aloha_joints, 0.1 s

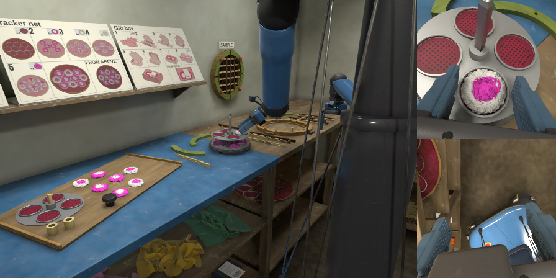R joints -3 24 85 0 -108 28, 572 -187 857, 0 0 -100, -42 -91 0, 94. L joints -15 28 62 -50 -100 -82, 592 253 856, 3 77 -64, 100 -4 0, 64. Torso joints 670. Base. Camera -789 405 1233, 95 1 -30, 0 -100 -1
[-0.259, 0.496, 1.085, -0.866, -1.751, -1.437, 0.69, -0.057, 0.411, 1.479, 0.002, -1.886, 0.494, 1.00, 0.670, 0.000, 0.000, 0.000]

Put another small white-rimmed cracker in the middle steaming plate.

[-0.264, 0.497, 1.132, -0.863, -1.790, -1.462, 0.69, -0.057, 0.410, 1.480, 0.002, -1.886, 0.493, 1.00, 0.670, 0.000, 0.000, 0.000]
